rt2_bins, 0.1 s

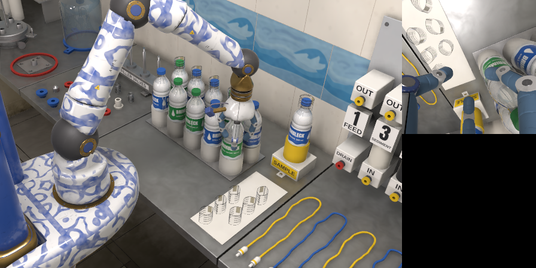R 475 -157 190, -1 1 -100, 80 60 0, 52, tips 0 -34 147, 29 17 147, -30 17 147. Base. Camera -342 -814 1027, 56 55 -62, 72 -69 4

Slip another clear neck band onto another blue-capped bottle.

0 121 119 112 128 128 130 163 128 128 128 128 128 128 128 128 128 128 128 128
